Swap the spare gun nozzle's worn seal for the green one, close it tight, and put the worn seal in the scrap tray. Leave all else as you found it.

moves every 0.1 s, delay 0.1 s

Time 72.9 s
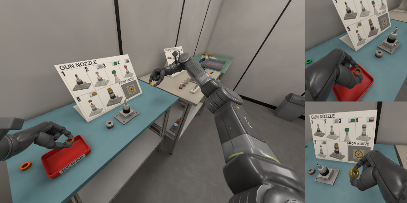C536 R507571392454575452427500568015t514526624i515566625m507545562r490543556l478542551e573555329 L430591302547585523544501410011t515472624i515437626m507455562r489457556l478458551e372554205

L497515495
hold
hold
hold
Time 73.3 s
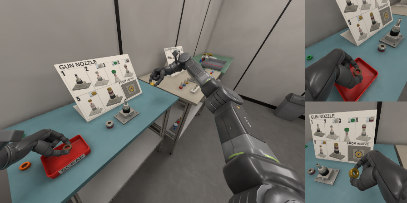C536 R507571391454575452427500568015t514526624i515566625m507545562r490543556l478542551e573555329 L428596300545586522543500410011t515472624i515437626m507455562r489457556l478458551e372556201

L500503499
L501507499
L501511499
L501511498500501500500
L500511498
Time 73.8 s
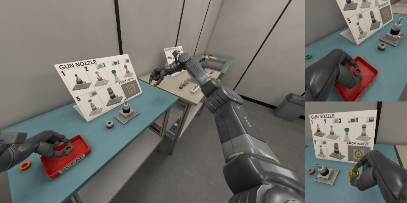C536 R507571391454575452427500568015t514526624i515566625m507545562r490543556l478542551e573555329 L429599300545587522543500410011t515472624i515437626m507455562r489457556l478458551e372557202

L500509499
L500506499
L500504499
L500504499
